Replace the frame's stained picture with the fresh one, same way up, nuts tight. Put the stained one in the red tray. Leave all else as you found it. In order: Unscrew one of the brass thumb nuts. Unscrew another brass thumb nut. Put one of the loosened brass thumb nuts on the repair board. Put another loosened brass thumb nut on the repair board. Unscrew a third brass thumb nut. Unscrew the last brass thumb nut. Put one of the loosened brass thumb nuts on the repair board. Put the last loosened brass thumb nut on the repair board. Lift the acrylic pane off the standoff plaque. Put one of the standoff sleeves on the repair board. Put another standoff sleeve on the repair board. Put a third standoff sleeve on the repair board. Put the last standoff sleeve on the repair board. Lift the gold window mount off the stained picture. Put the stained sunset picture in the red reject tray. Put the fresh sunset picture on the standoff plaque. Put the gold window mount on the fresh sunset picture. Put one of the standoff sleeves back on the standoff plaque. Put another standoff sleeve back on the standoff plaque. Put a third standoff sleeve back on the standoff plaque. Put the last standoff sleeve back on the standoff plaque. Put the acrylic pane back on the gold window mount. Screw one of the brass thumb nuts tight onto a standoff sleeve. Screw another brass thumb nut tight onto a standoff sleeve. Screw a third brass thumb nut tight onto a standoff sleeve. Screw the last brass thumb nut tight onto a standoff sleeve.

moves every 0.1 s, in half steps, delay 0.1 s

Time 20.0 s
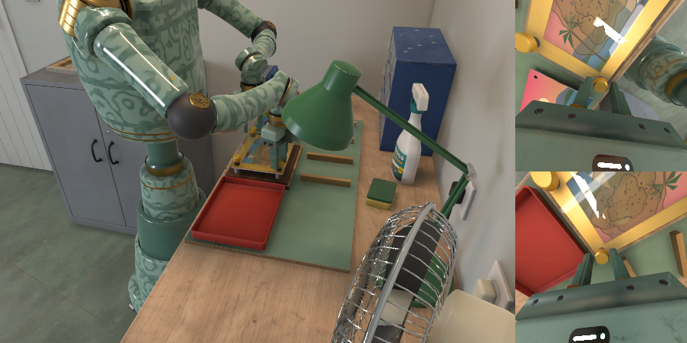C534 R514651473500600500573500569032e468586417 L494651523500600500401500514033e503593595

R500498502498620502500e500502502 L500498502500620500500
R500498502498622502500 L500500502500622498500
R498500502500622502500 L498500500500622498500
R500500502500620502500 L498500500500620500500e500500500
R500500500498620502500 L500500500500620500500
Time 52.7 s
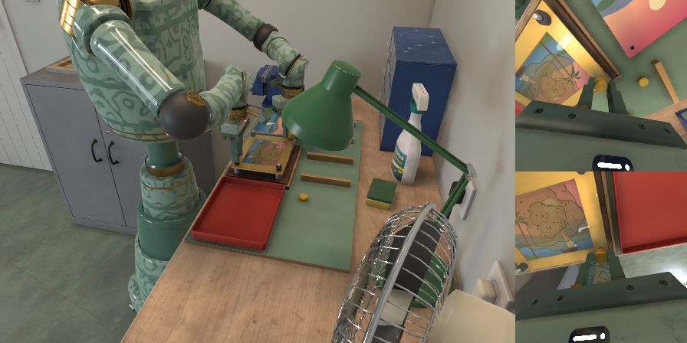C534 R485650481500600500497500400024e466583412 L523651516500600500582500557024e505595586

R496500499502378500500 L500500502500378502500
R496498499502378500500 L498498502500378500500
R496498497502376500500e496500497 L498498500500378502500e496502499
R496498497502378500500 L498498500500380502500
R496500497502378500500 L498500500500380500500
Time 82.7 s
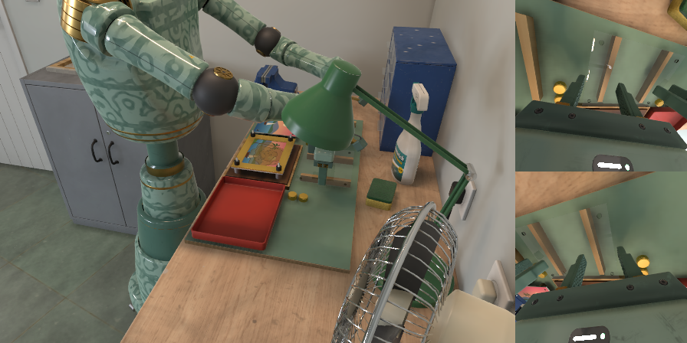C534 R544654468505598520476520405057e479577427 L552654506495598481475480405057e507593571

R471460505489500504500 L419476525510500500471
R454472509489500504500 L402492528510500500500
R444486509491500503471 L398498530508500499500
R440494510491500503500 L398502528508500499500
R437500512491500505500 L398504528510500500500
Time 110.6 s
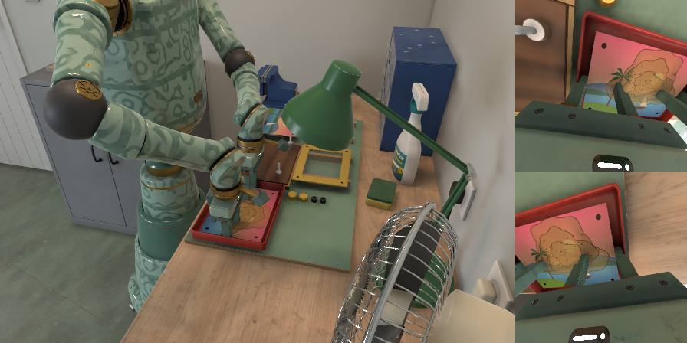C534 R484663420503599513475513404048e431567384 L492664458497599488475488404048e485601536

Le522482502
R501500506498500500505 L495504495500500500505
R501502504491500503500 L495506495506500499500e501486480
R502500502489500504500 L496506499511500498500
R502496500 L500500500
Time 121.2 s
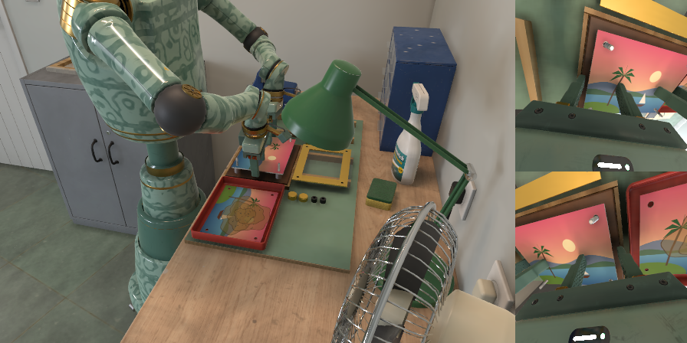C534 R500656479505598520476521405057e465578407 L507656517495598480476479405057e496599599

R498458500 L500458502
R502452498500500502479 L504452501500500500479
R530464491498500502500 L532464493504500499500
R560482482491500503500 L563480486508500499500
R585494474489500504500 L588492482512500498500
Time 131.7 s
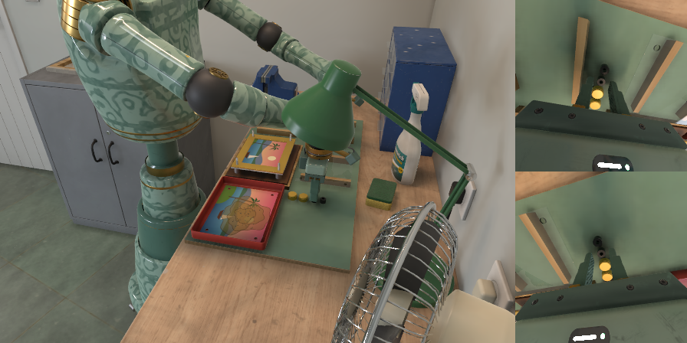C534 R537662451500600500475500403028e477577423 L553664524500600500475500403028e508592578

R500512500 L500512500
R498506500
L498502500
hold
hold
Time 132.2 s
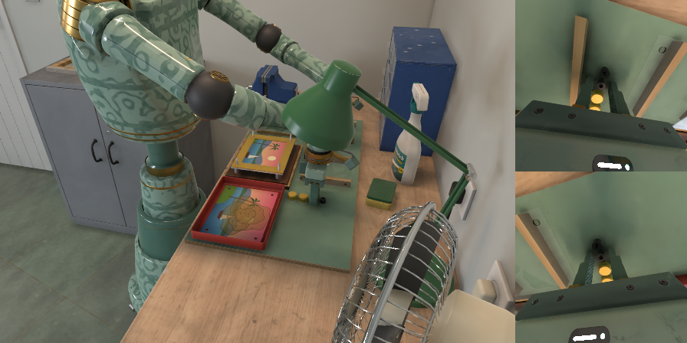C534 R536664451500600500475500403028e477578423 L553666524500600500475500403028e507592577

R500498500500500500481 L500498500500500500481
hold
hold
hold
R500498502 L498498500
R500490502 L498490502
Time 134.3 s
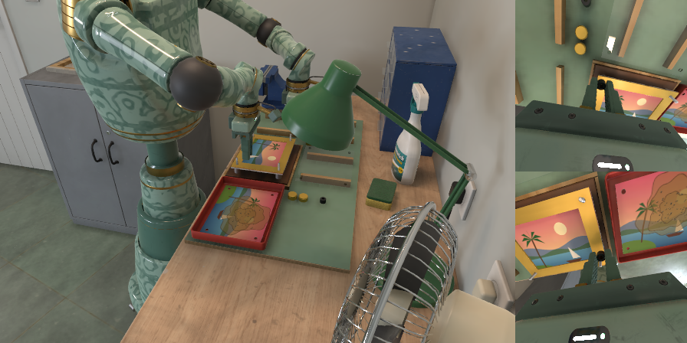C534 R490646478500600500475500403015e473568410 L526647516500600500475500403015e508590586

R469504517 L485504495
R489506506 L494506499
hold
R500502500 L500502500
hold
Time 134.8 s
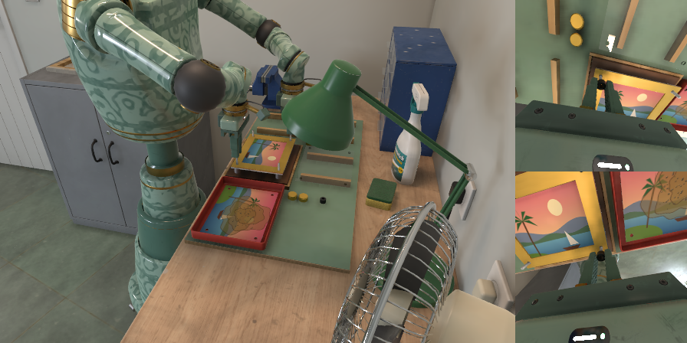C534 R484647481500600500475500403015e474569413 L523648515500600500475500403015e507591586

hold
R502502498 L498502500
R505504497 L496504499
R504506499 L496506501
R502508500 L498508502
R496506499 L502506502
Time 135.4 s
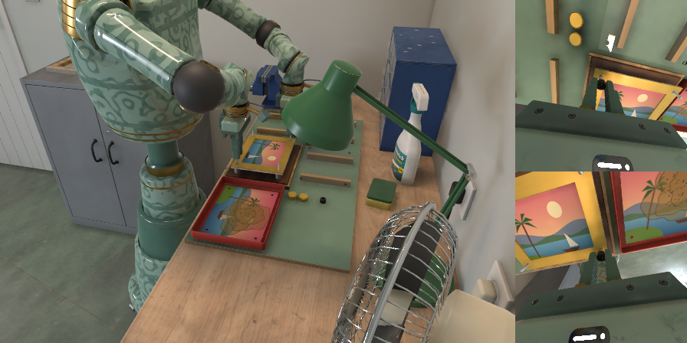C534 R485648481500600500475500403015e473570413 L523649515500600500475500403015e507592586

R492502499 L506502501
R494504501 L505502497
R499504504 L501502494
R502506502 L499502496
R502504498 L500504500
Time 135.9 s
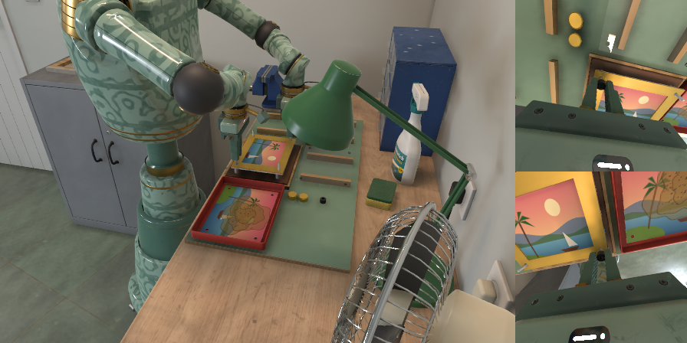C534 R484649481500600500475500403015e473571413 L523650515500600500475500403015e507592586

R501502496
hold
hold
hold
R500508500 L500508500
R500516500 L500516500
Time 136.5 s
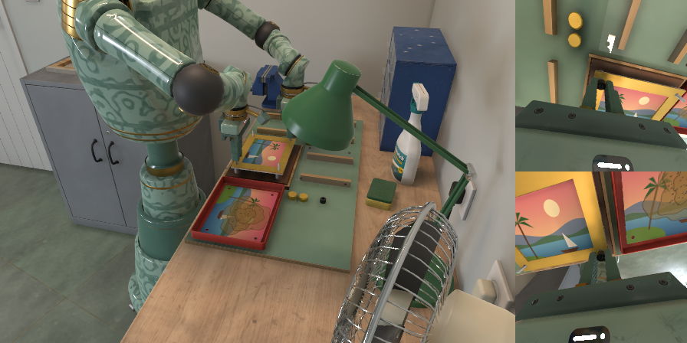C534 R485650481500600500475500403015e473571413 L523651515500600500475500403015e506592586

R500518500 L500516500
R500514500 L500514498
R500510500 L500510498
R500506498500500500513 L500506500500500500513
R500504498
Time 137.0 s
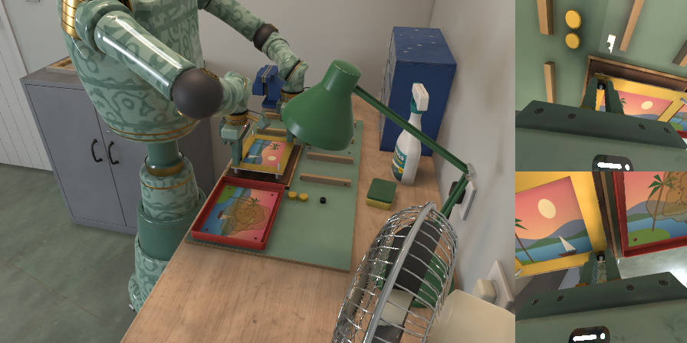C534 R485654481500600500475500403015e473574414 L523655515500600500475500403015e505594585

hold
hold
R498496502
R498490502 L498492500
R500482500 L498482500
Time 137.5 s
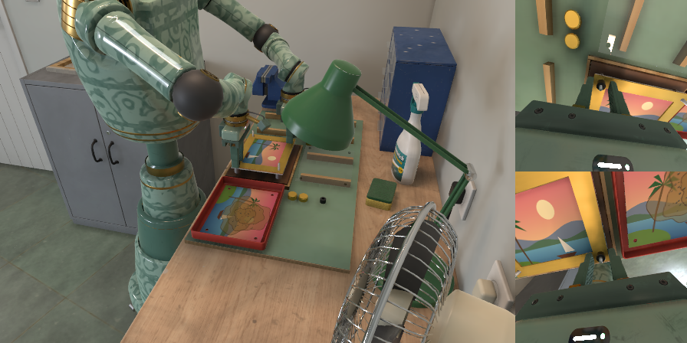C534 R485654481500600500475500403028e472574414 L523655515500600500475500403028e505594585

R500472500 L500470500
R504464499 L502464500
R522466489 L512466502
R544474477 L521474506
R567486464 L539484509e504494499
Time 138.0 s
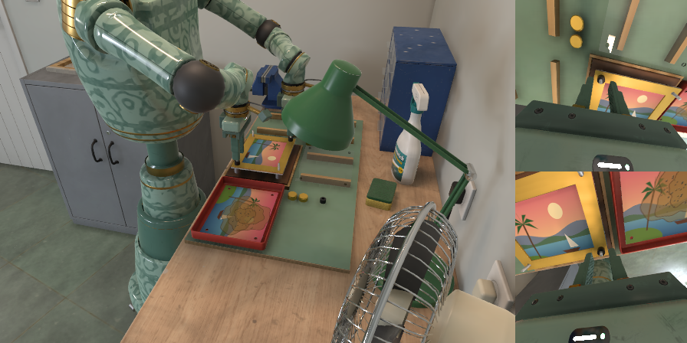C534 R487647480500600500475500403028e473569412 L524648516500600500475500403028e507591586

R580496457 L557494512
R587500454 L563500512
R589500454 L565500513
R589500454 L565498513
R588500456500500498500 L565498513
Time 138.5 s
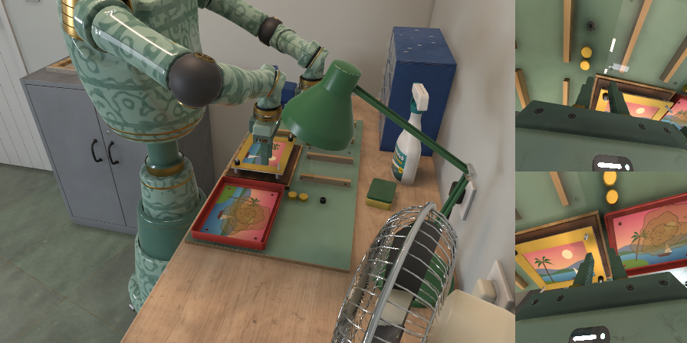C534 R508645468499600500475500403028e473565410 L539646518499600500475500403028e509588584

R586500456 L562500514
R587500454 L562502514
R587500454500500498500 L557514512
R584504457 L545530508
R569528465 L525544506
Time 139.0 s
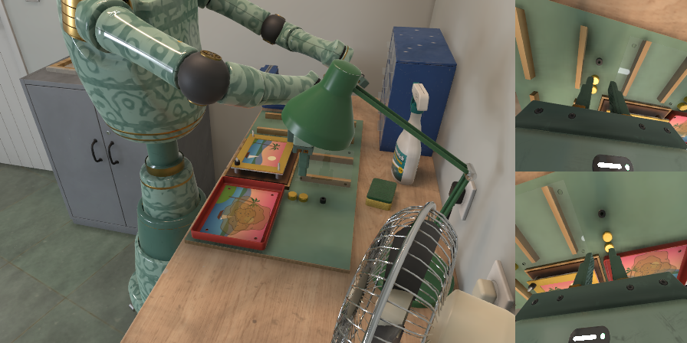C534 R531645456499600500475500403028e476566415 L556647522499600500475500403028e511586579

R549552474 L510548504
R524558488 L500540500
R507548497 L498526500
R500528500 L498512500
hold
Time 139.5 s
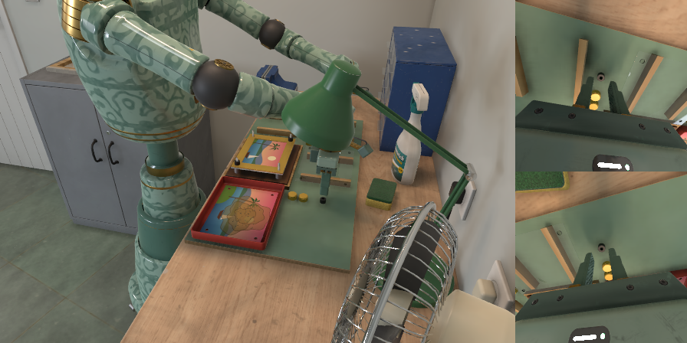C534 R542657450499600500475500403028e480575426 L559658523500600500475500403028e510589573

hold
hold
R498510502 L498510502
R498520502 L498520500
R498526500 L500526500
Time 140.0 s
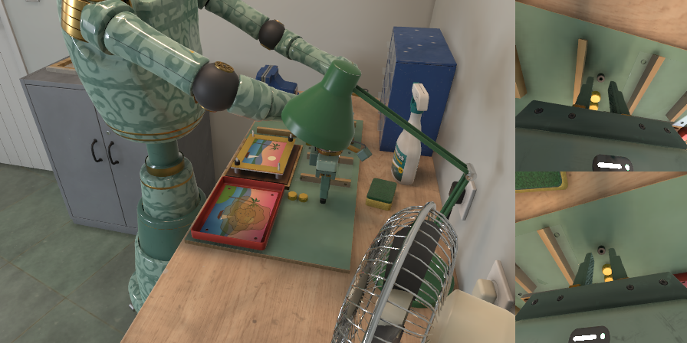C534 R542658450500600500475500403028e479575426 L559659523500600500475500403028e510589573

R500526500 L500526500
R500520500 L500520500
R500514502 L500512500
hold
hold
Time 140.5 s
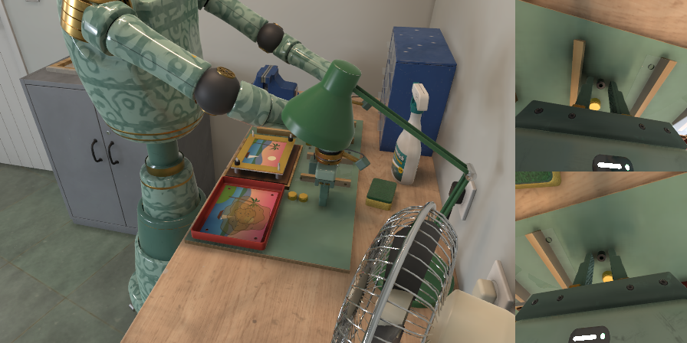C534 R542664450500600500475500403028e479579430 L559665522500600500475500403028e509590570

hold
R498500500500500500482 L500500500500500500482
hold
hold
R500498500
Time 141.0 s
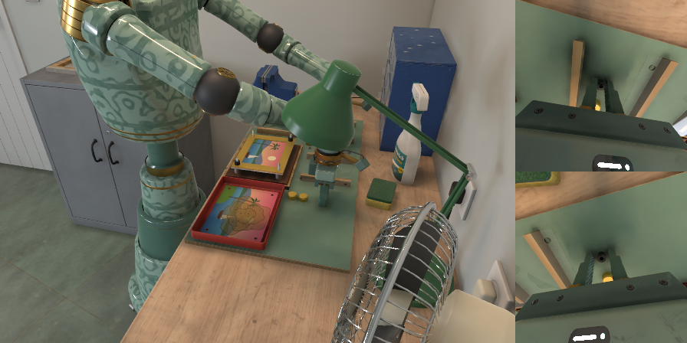C534 R542664450500600500475500403027e479579430 L559665522500600500475500403015e508590570

hold
L498498502500500500495
R500494500500500500495 L498494502500500500504
R498484500500500500504 L498484500
R498472500 L500466500
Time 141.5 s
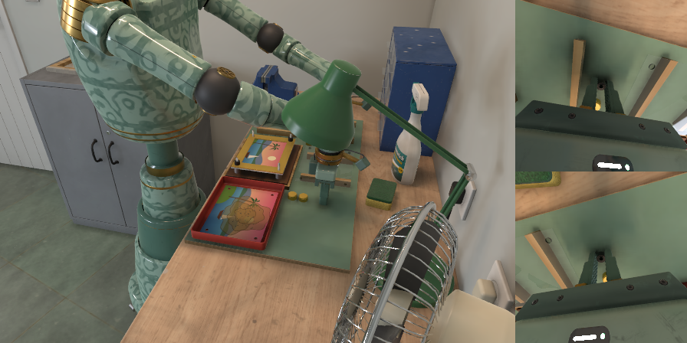C534 R543663450500600500475500403015e479578429 L559664523500600500475500403015e509590571

R498464500 L500444500
R498454502 L486428500
R498442502 L465424502500500500500
R486440510 L439440502
R472448522e495466467 L415470502
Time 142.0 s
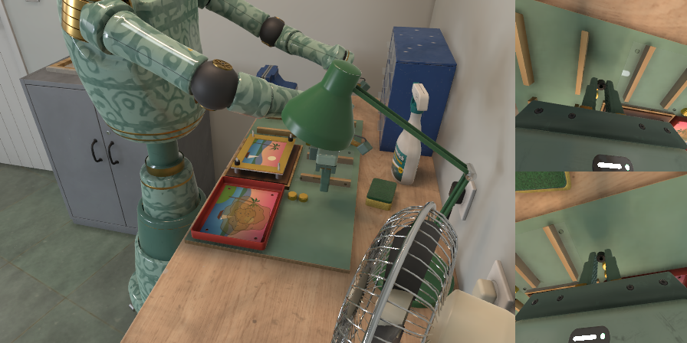C534 R542652450500600500475500403015e479573424 L555648523501600500475500403015e510588579

R460466532e493470470 L400494502
R451482538 L396502501
R446494542 L394504501
R446500544 L395504499
R446500544 L394504501
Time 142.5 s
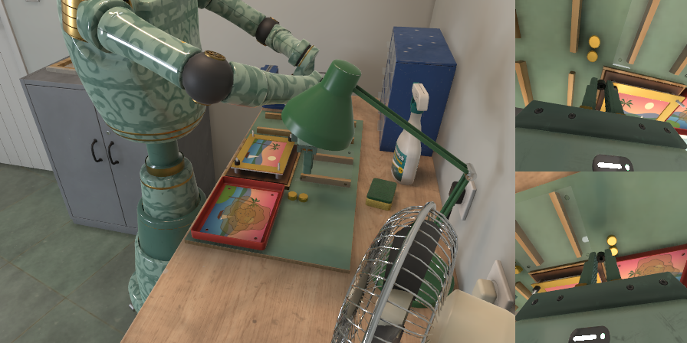C534 R529646461500600500475500403015e477567416 L526647523501600500475500403015e506591593

R446500544 L394502501
R449500540 L396502501
R451502538 L396502501
R460500532 L409502499
R469500525 L427502500
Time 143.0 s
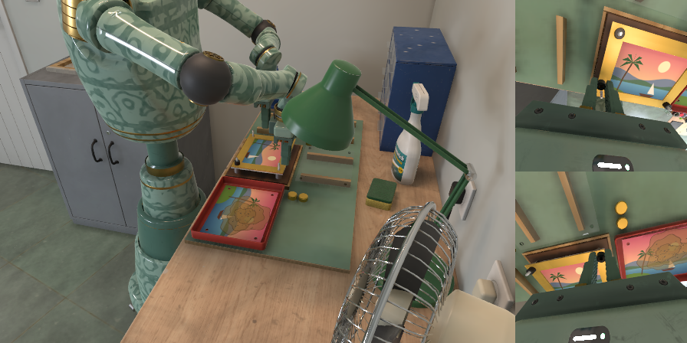C534 R517646471500600500475500403015e476567415 L502647523501600500475500403015e503593596

R481502515 L453504500
R491506507 L480508499
R498506502
L500502500
hold
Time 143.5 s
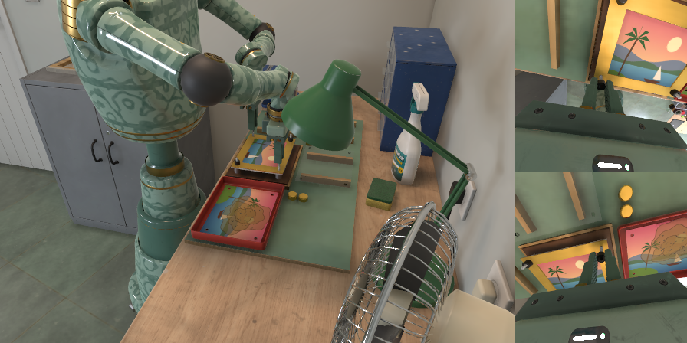C534 R514647473500600500475500403015e476568416 L494648523500600500475500403015e501595595

hold
hold
R505502497 L498502500
R507506495
R504508499 L498504500
R500508500 L500506500
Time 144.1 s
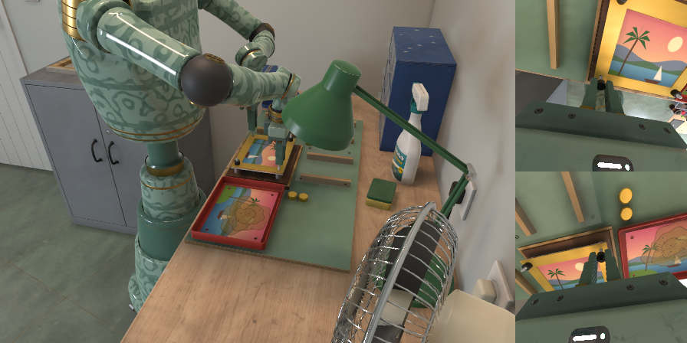C534 R515648473500600500475500403015e476568416 L494648523500600500475500403015e501596595

R496506499 L502506502
R492504499 L506504503
R494502501 L504502499
R497504504 L501502494
R502506502 L501504496
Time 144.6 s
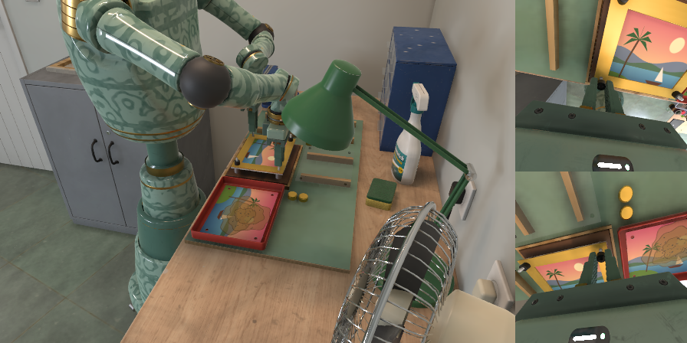C534 R514649473500600500475500403015e476569416 L494649523500600500475500403015e501596595

R502506498 L500506500
hold
hold
hold
R500508500 L500508500
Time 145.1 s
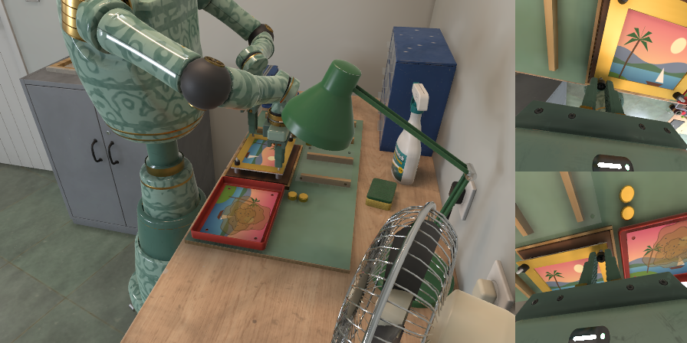C534 R514650473500600500475500403015e476570416 L494650523500600500475500403015e500596595

R500516500 L500516500
R500516500 L500518500
R500514500 L500514500
R500510500 L500508500
R500506498500500500513 L500506500500500500513
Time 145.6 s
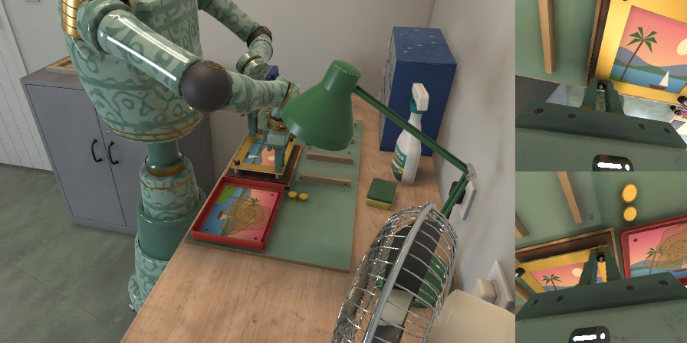C534 R514654473500600500475500403015e476572417 L494654523500600500475500403015e499598596

hold
hold
hold
L498498500
R498492502 L498490500
R498482500 L500482500e502498498
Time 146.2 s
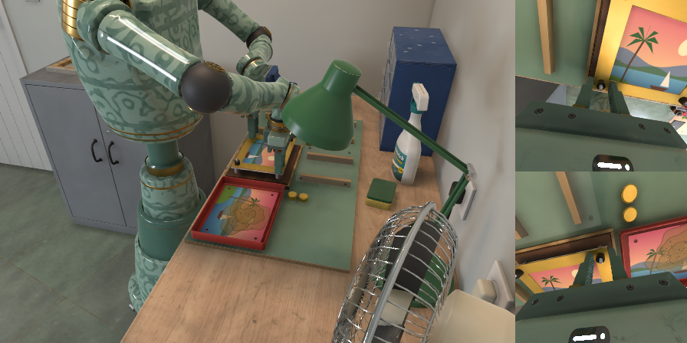C534 R514654473500600500475500403028e476572417 L494654523500600500475500403028e499598595

R500470500 L500472500
R502464500 L502466498500500500532
R514470498502500500500 L532472491498500502500
R529482497506500499532 L564484482493500503500
R545492495509500497500 L587494474491500503500
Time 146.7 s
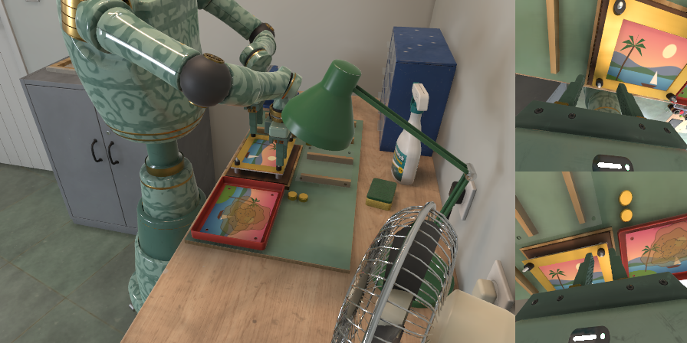C534 R516647473500600501475501403028e476568416 L499648522499600498475498403060e501595595

R556498491511500498500 L598498470490500500500
R562498490511500498500 L605498469490500500500
R562500490511500496500 L607498469489500502500e512496467
R564502490511500496500 L607498469489500502500e511498459
R562504490511500496500 L605498469490500500500
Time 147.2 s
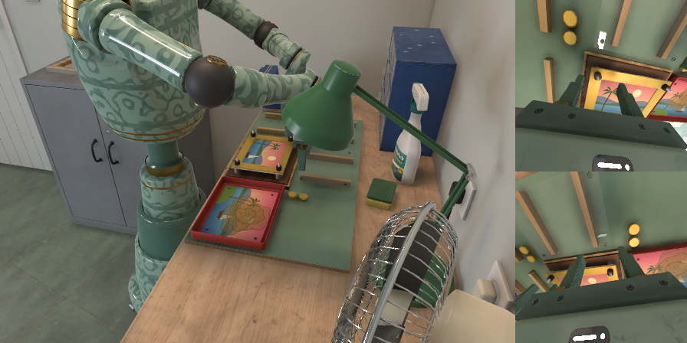C534 R534646470503599512475512404060e478570420 L528647513496599489475488404060e506593587

R550516492511500496500 L605500469490500500500
R535528496511500496500 L598506470488500500500
R519530497509502495500 L570524479490500500500
R506524501 L538538488492500499500
R500512500 L513530496
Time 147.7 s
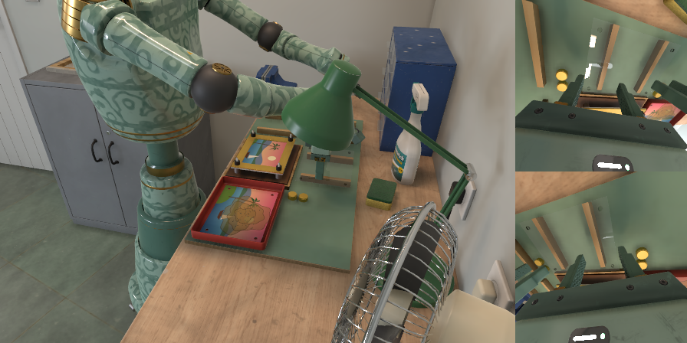C534 R542652469505598520475520405060e479575424 L549651506494598481475480405060e509591575

hold
hold
R498500500 L500500500
hold
L500500500
R497504504 L500504502
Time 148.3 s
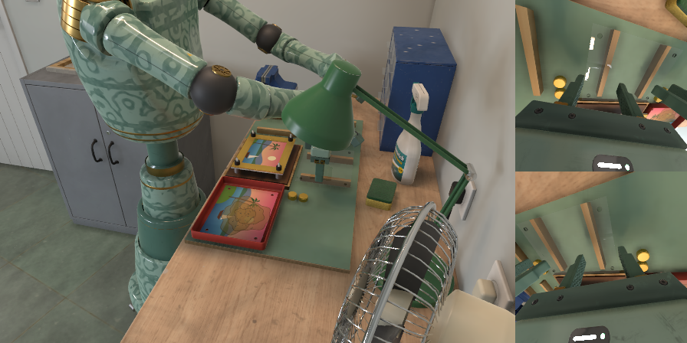C534 R542653469505598520475521405060e478576425 L550653506495598480475479405060e508592574

R497508506 L500512502
R497514504500498500500 L500520502
R498518502 L500524502
R498516502 L498522500
R498510502 L498514500
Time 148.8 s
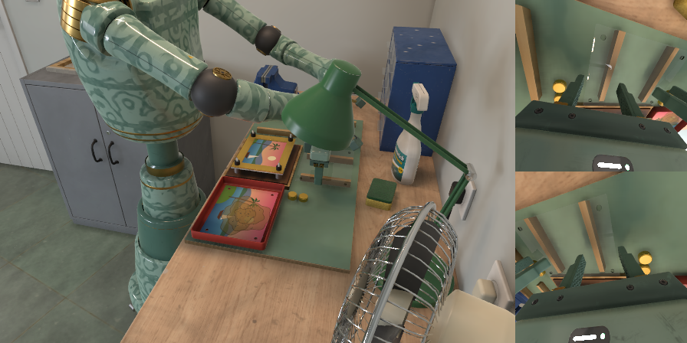C534 R542656469505598520476520405060e478578426 L550658507495598480475479405060e507593573

R500504500
L500500500
hold
R498498500500500500480 L500500500500500500480
hold
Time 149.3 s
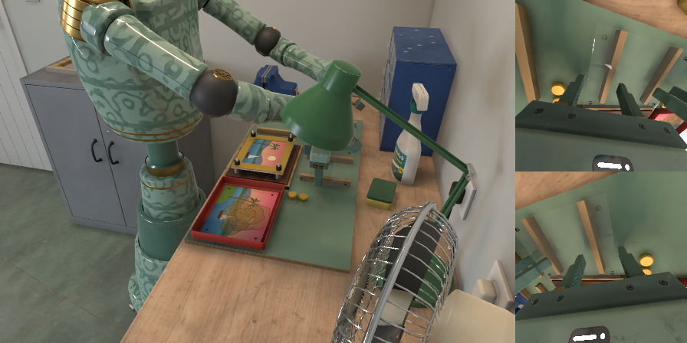C534 R542657469505598520476521405046e478579427 L550659507495598480475479405043e506594572

L498498500
R500500500
R500498500
R500494502 L500494500
R498488500 L500488500
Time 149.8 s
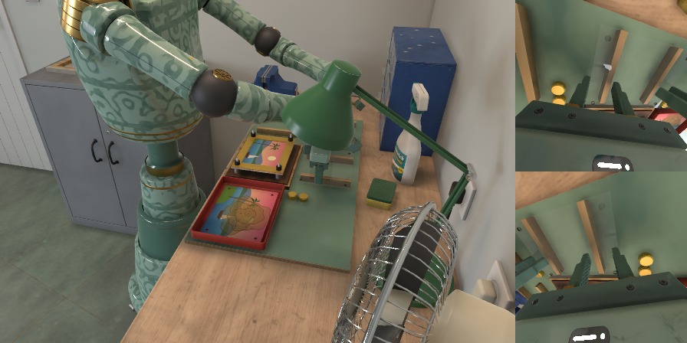C534 R542657469505598520476520405040e478579427 L550659506495598480475479405040e506593572

hold
hold
hold
R500498502500500500520 L498498500500500500520
hold
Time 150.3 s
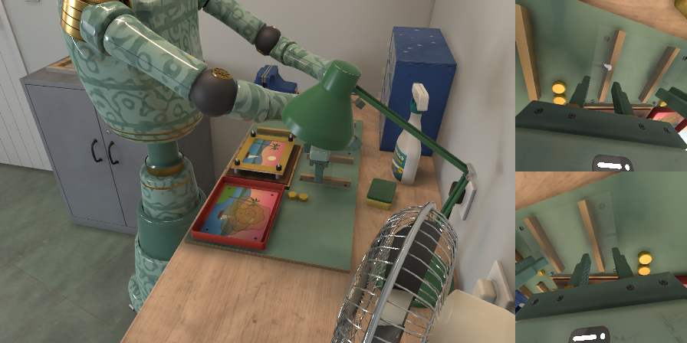C534 R542656469505598520476520405052e478578426 L550658506495598480475479405055e507593572

hold
hold
R500500498 L500500500
R507504493 L507504495500498500500
R512510486 L510506489
R510514488502500500500 L508510491
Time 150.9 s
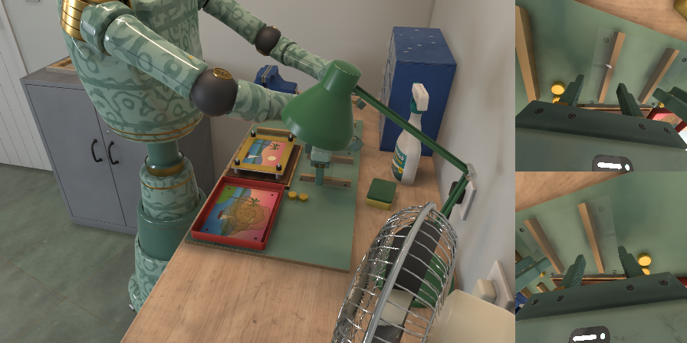C534 R543657468505598520476520405060e478579427 L551659505495598480476479405060e507593570

R505516495 L505514495
R500516500 L502512498
R500512500 L500508502
L498504502
L498502500
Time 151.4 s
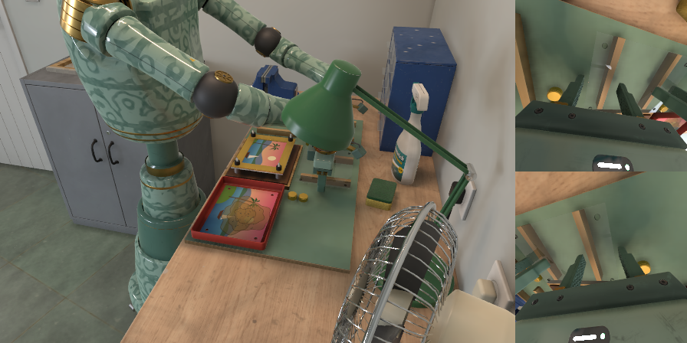C534 R544660467505598521476521405060e478580430 L552661505495598480476479405060e507593568

hold
hold
R498500500500500500480 L500498500500500500480
hold
hold
hold
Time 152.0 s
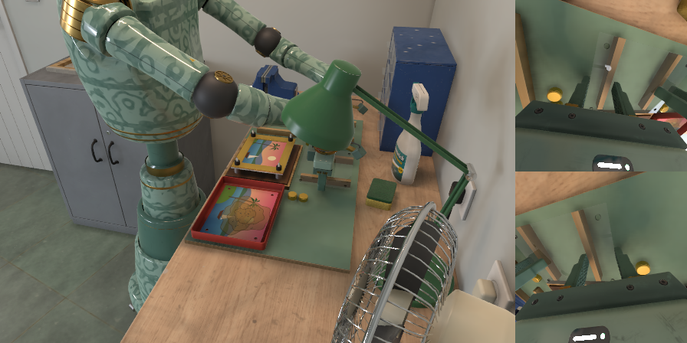C534 R544660467505598521476522405044e478580429 L552661505495598480476480405041e507593568

R499500504
R499494504 L496494497
R499490504 L496488497
R499492504498500500500
L499494496
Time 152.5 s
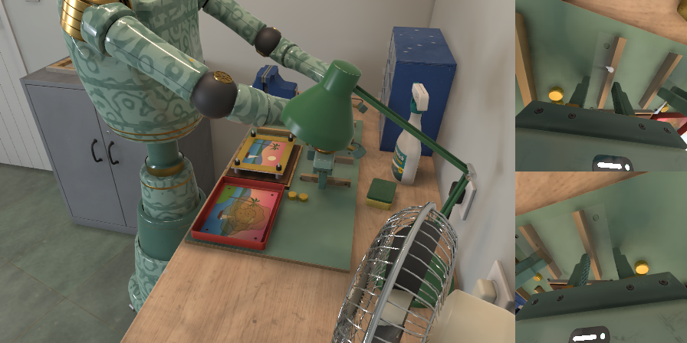C534 R544659467505598521476522405042e478580428 L552660505495598480476480405041e507593569

hold
hold
R499474506 L499472496
R495450507 L494446497
R476438512e497462459 L473434502
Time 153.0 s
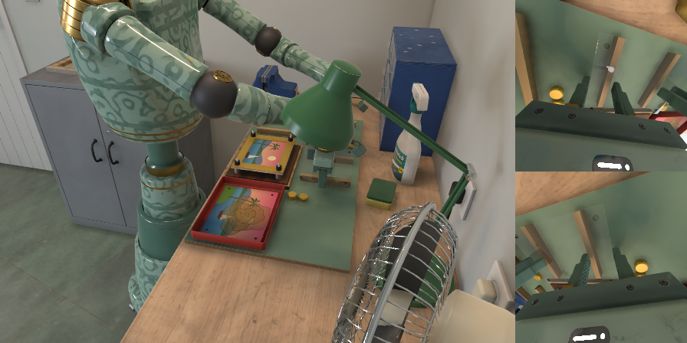C534 R544655467506598521476521405042e478577425 L552657505495598481476480405041e508592571

R448442518 L448438510
R421462525 L422460517
R404488531 L405486521
R395500531 L395498523
R397500534499498504500 L395500523
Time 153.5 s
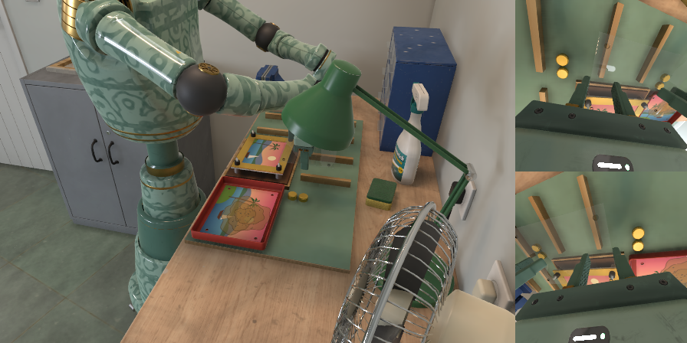C534 R526646471507598520475521405042e471572411 L535647510496598481476480405041e504594588

R397502534 L397500523
R401502532 L399500522
R416500527 L414500518
R438500520 L437500512
R465506514 L465504504
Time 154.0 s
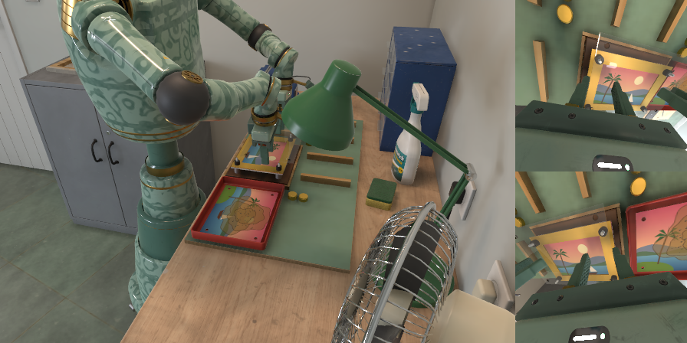C534 R503647478506598520476521405041e466573405 L511648517496598480476480405041e498597599

R487508508 L488506498
R497506506 L497504495
L497500495
R497500506500500500500
hold
